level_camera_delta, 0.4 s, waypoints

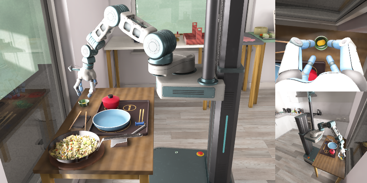R -337 600 1419, -23 97 7, 68 11 73, 60, tips 0 -40 157, 39 0 158, 0 39 157, -39 0 157. Base. Camera 693, -2 40 92, 100 4 0

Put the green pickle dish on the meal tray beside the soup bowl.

R497507501500500501513t500489500i511500500m500511500r489500500 B501500500
